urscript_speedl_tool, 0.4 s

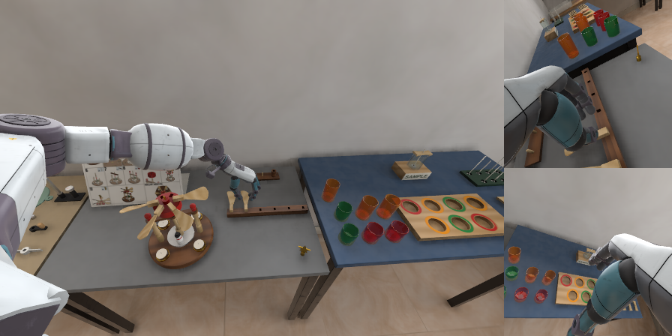R 554 223 297, 0 100 0, 31 0 95, 119, tips 21 -14 152, 30 130 154, 6 130 155. L -27 664 563, 4 99 -11, -99 3 -12, 23, tips 22 -36 153, 33 -80 154, 9 -80 154. Base. Head 18 42. Camera 1556, 0 67 74, 100 0 0

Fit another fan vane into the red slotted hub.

speedl(in_tool([0.000, 0.000, 0.000, 0.00, 0.00, 0.00]), a=5) # right
rq_move(0) # right
set_thumb([0.000, 0.000, 0.000]) # right
set_index([0.000, 0.000, 0.000]) # right
set_middle([0.000, 0.000, 0.000]) # right
speedl(in_tool([-0.006, -0.003, 0.040, -0.01, 0.01, 0.09]), a=5) # left
rq_move(205) # left
set_thumb([0.000, 0.000, 0.000]) # left
set_index([0.000, 0.000, 0.000]) # left
set_middle([0.000, 0.000, 0.000]) # left
set_base([0.000, 0.000, 0.000])
set_head([0.00, 0.00])
